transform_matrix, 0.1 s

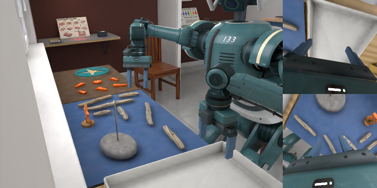R 409 -140 197, 14 20 -97, 81 -58 0, 56. L 327 269 127, 0 -1 -100, -1 100 -1, 110. Base. Camera 743 766 538, -33 -87 -37, -93 38 -5
right matrix: 0.566 0.813 0.139 0.409 0.788 -0.583 0.197 -0.140 0.241 -0.002 -0.971 0.197; gripper: 0.056
left matrix: -1.000 -0.008 -0.001 0.327 -0.008 1.000 -0.010 0.269 0.001 -0.009 -1.000 0.127; gripper: 0.110
base: 0.000 0.000 0.000

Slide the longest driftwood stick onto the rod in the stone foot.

right matrix: 0.660 0.717 0.224 0.420 0.682 -0.697 0.223 -0.184 0.316 0.006 -0.949 0.177
left matrix: -1.000 -0.009 -0.002 0.326 -0.009 1.000 -0.008 0.269 0.002 -0.008 -1.000 0.127
